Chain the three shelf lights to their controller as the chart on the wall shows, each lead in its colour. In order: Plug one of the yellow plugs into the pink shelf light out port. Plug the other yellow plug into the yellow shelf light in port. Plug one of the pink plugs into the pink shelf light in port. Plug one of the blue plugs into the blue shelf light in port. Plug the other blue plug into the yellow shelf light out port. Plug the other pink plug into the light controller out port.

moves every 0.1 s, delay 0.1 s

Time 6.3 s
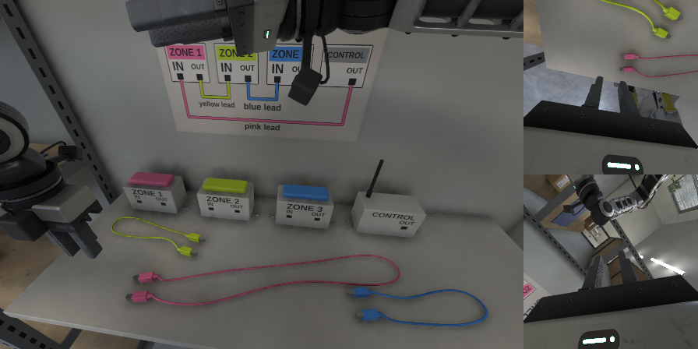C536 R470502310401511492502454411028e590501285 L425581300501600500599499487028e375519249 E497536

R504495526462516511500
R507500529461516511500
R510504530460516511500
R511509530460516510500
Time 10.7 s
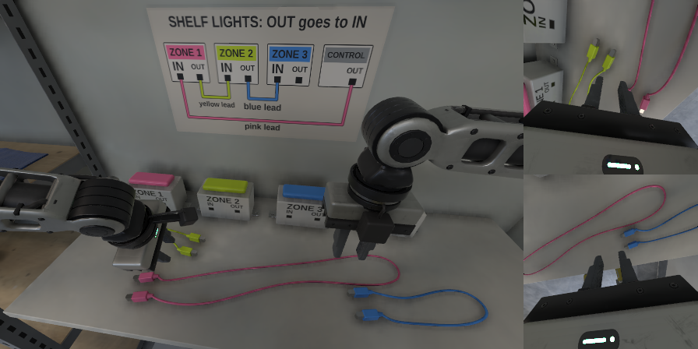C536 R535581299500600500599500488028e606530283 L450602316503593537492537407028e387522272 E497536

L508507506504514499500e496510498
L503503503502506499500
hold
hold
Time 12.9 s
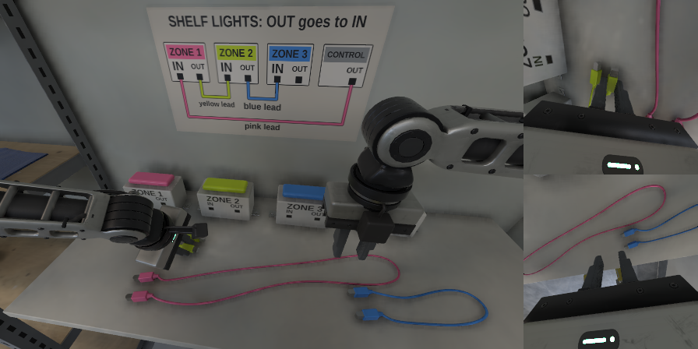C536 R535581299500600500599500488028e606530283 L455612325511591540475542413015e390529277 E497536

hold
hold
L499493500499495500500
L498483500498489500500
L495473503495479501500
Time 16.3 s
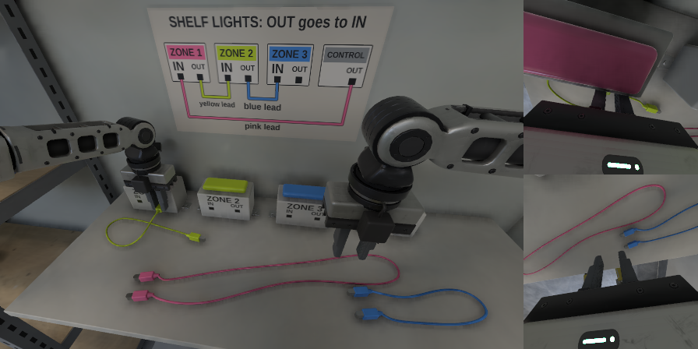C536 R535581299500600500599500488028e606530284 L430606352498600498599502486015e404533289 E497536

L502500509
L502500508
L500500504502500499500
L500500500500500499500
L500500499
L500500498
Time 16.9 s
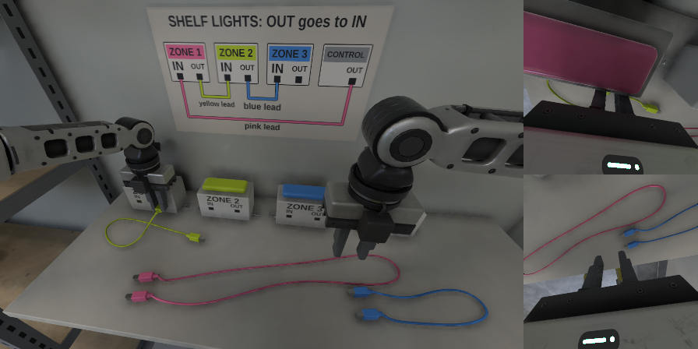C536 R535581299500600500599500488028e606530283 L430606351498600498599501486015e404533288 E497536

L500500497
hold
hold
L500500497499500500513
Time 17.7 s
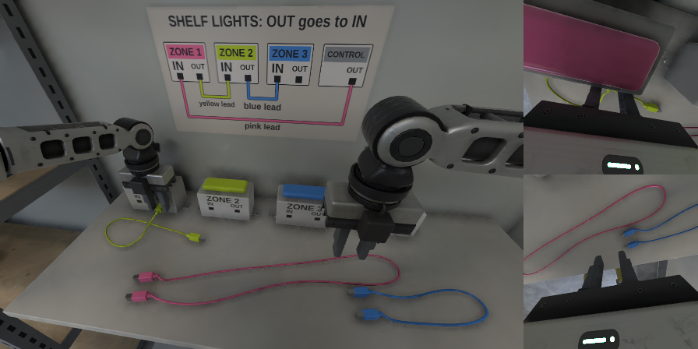C536 R535581299500600500599500488028e606530283 L430606350499600498599501486028e403532287 E497536

hold
L500492496500501501500
L501484492500504501500e494487495
L507483486501516504500e493482493
L514488481502530507500
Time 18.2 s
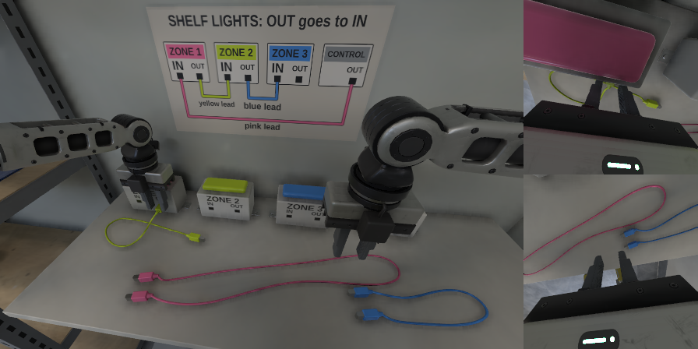C536 R535581299500600500599500488028e606530283 L430603349498600498599502484028e401530286 E497536

L518494481504537508500
L519498482505539508500
L521500482506540507500e495493495
L521501483507540506500e493492493
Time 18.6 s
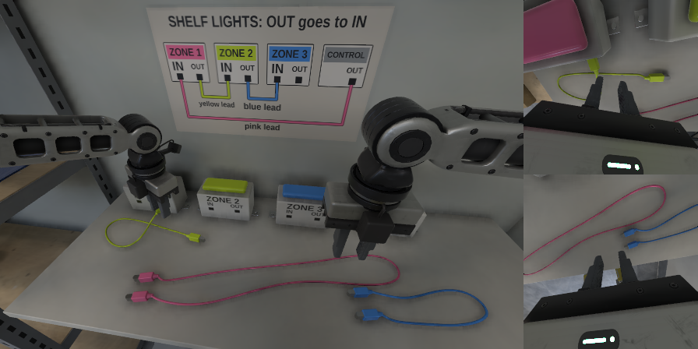C536 R535581299500600500599500488028e606530283 L437599341488599508578515439028e399525284 E497536

L520501483508539505500e490495491
L520501483509539503500e489497490
L521500483510540502500e487498488
L521501483510539501500e486501487
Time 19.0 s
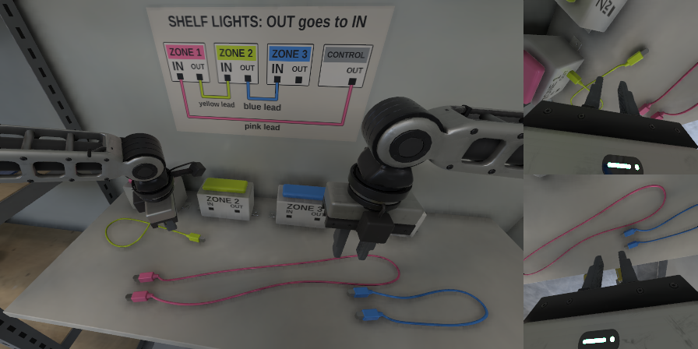C536 R535581299500600500599500488028e606530283 L446600333490596527529529409028e395523280 E497536

L519506486508535499500e488505489
L516510492506529498500
L511513498504518499500
L505513502502507500500
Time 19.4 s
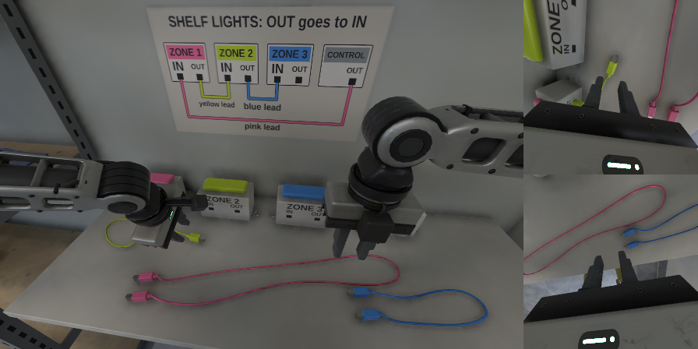C536 R535581299500600500599500488028e606530283 L454602328509591540481541411028e390524276 E497536

L502508503
hold
hold
hold
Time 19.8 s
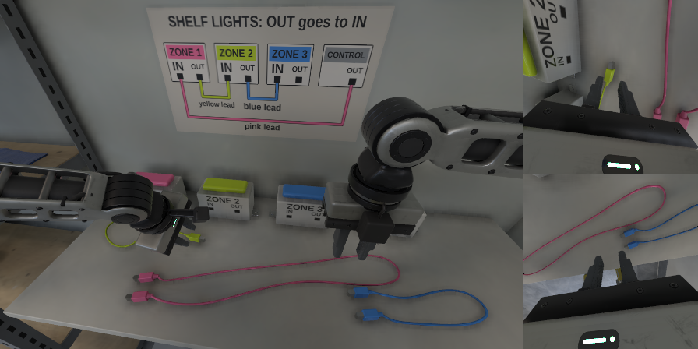C536 R535581299500600500599500488028e606530283 L456605328511591541475542413028e390526276 E497536

hold
L501507504500500500491
L501514507
L502515506
L501511504
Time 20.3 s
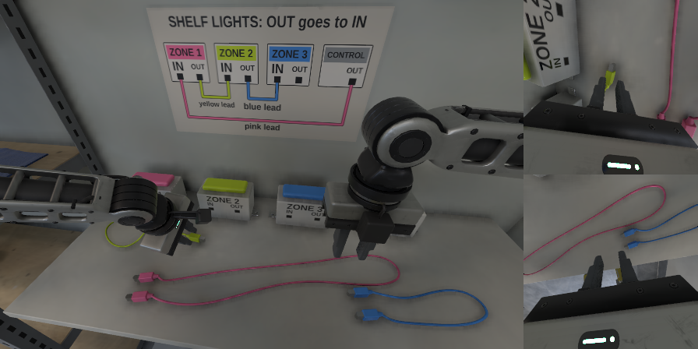C536 R535581299500600500599500488028e606530283 L456609330511591541475542413019e391528278 E497536

L501507503
L501505502
L501503503
L502503505
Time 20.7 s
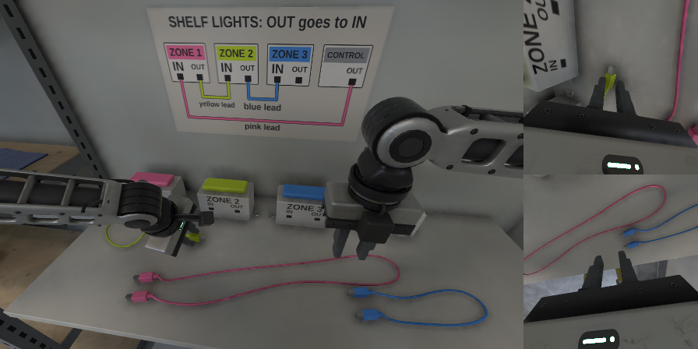C536 R535581299500600500599500488028e606530283 L456611332511590541475543413019e393530279 E497536

L502505507
L502506507
hold
L501503502500500499481
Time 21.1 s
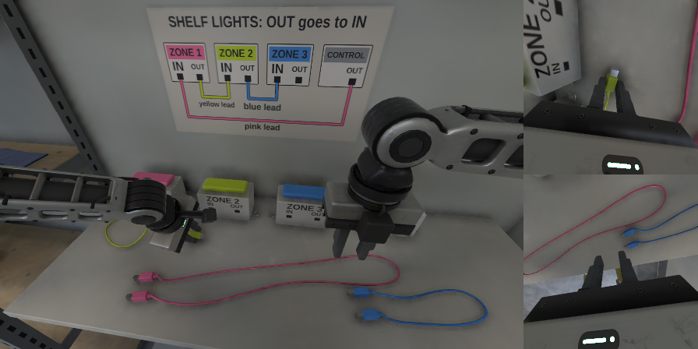C536 R535581299500600500599500488028e606530284 L457612334511591541475542413019e394530281 E497536

hold
L500503502500500500500
hold
hold
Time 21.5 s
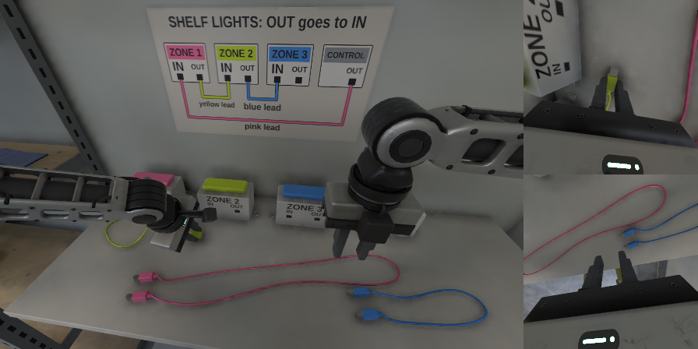C536 R535581299500600500599500488028e606530283 L457612334511591541475542413015e394531281 E497536

hold
L500494500499495500500
L500485500497489500500
L501474501495479501500e511483507
L502471501492470501500e519480512
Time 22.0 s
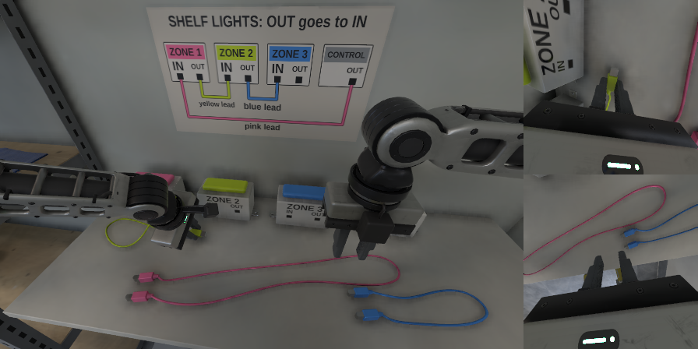C536 R535581299500600500599500488028e606530283 L457610334508591540482541410015e395529281 E497536

L504480501490464500500
L505492501490462499500
L505500501491462498500
L505501501491462496500
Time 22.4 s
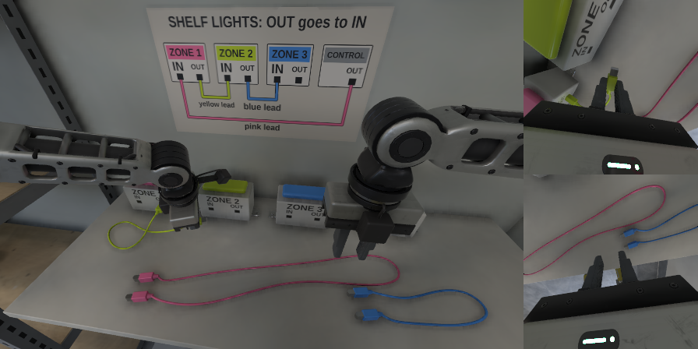C536 R535581299500600500599500488028e606530283 L459601335491596527529528408015e404524287 E497536

L505501501492462494500e514503508
L505500502493463493500
L505500502494463493500
L505501501495463492500
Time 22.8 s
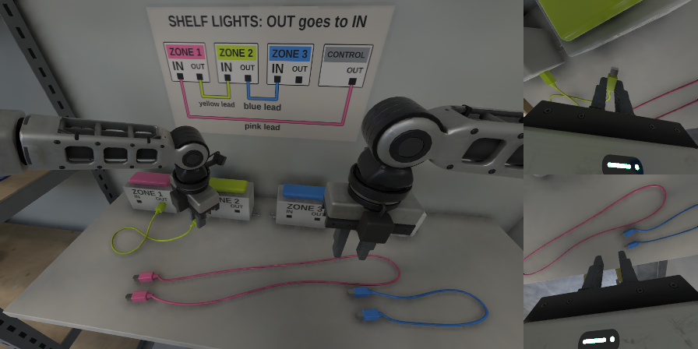C536 R535581299500600500599500488028e606530283 L461601335489599509576514436015e410526291 E497536

L505504504496466492500
L504508507498472493500e502507502
L503510508499484496500
L502510508500494499500
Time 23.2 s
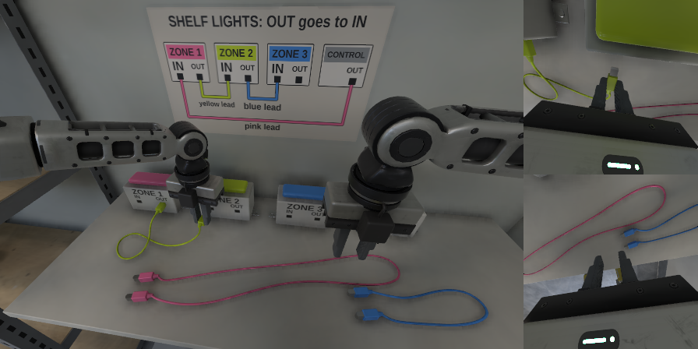C536 R535581299500600500599500488028e606530283 L463603337498600499598501480015e411530292 E497536

hold
L500502502
hold
hold
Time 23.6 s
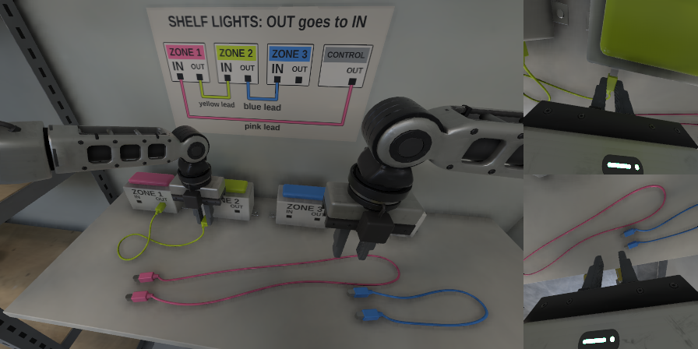C536 R535581299500600500599500488028e606530283 L463606339499600499599500485015e413531292 E497536

L500500500500499500500
hold
hold
L501500505501500499500
L501500509502500498500
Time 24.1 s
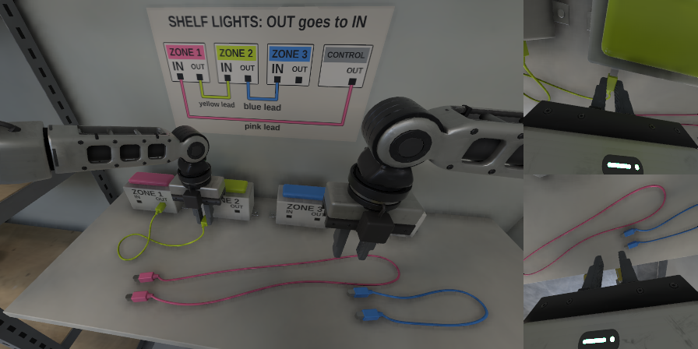C536 R535581299500600500599500488028e606530283 L463606339499600499599500486015e413531292 E497536

L501500510
L501500510
L502500510
L502500511501500500500
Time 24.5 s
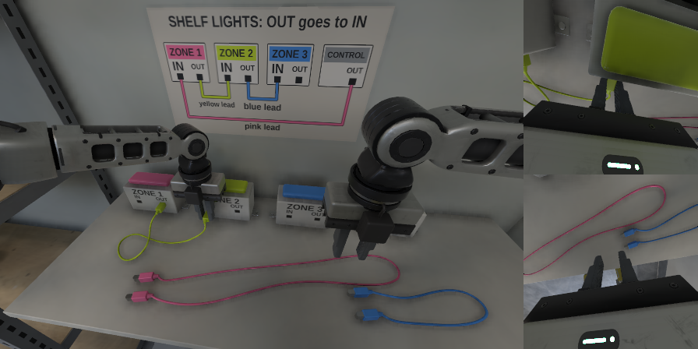C536 R535581299500600500599500488028e606530283 L464606343501600500599499486015e414532293 E497536

L502500513503500500500
L501501513504500500500
L501500512
hold
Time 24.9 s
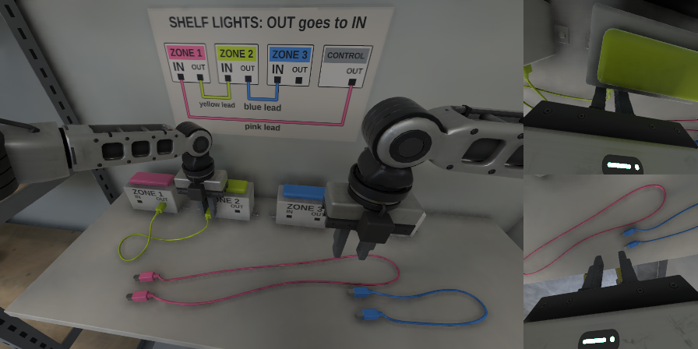C536 R535581299500600500599500488028e606530284 L465606346501600501599499486015e417533295 E497536

hold
L500500504501500500500
L500500500500500500500
L499500498
L499500497
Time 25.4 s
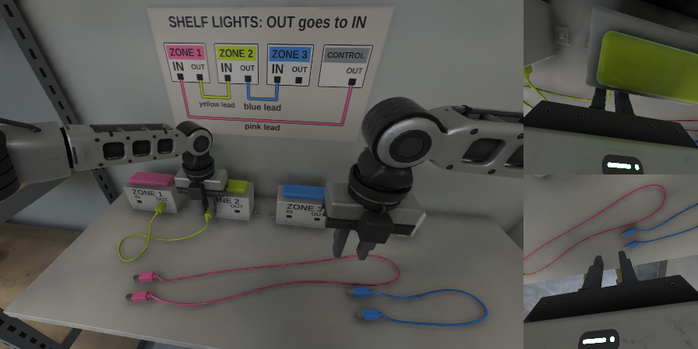C536 R535581299500600500599500488028e606530283 L464606346501600501599500486015e417533294 E497536

hold
hold
L500500497499500500513
hold
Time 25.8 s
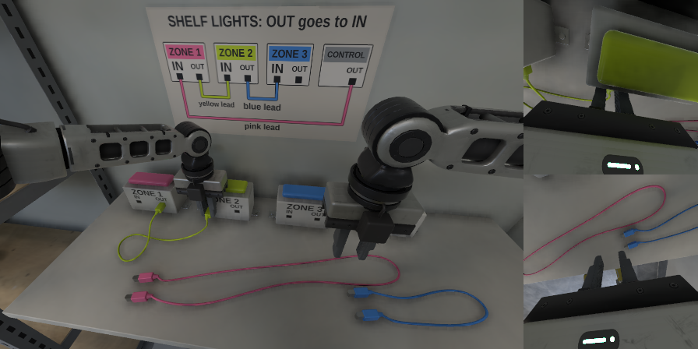C536 R535581299500600500599500488028e606530283 L464606346501600502599499486015e416533294 E497536

hold
hold
hold
hold
L499491496500499500500
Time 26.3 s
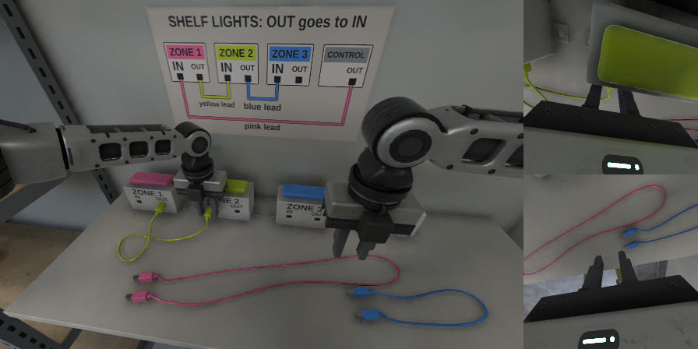C536 R535581299500600500599500488028e606530283 L464606345501600501599499486028e416533294 E497536

L497483491500495501500e493485496
L490483484500482505500
L483489477499469508500
L480495475498461509500
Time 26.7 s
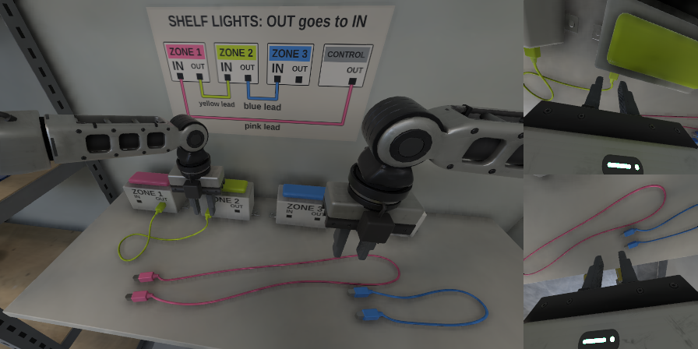C536 R535581299500600500599500488028e606530283 L462601341498600501600502498028e413528292 E497536

L479499476496458510500
L479500477495458510500e496493497
L480500477494458509500e494495496
L480500477493458507500e491498495
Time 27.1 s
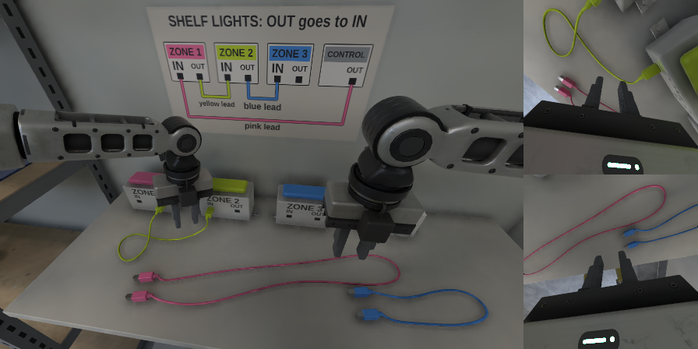C536 R535581299500600500599500488028e606530283 L454599331486599491583517554028e409525290 E497536

L479501477491458506500e488500493
L479500477490458505500
L481501477490459503500
L482505477491462502500
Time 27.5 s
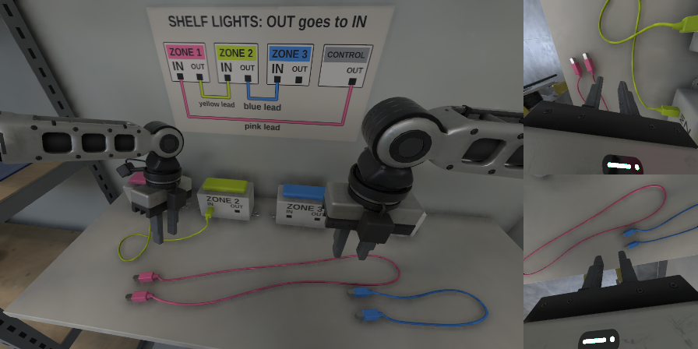C536 R535581299500600500599500488028e606530283 L445599321489595471534531589028e404524287 E497536

L485509478492468501500
L491512483495480500500
L497512489498492500500
L500508495499498500500
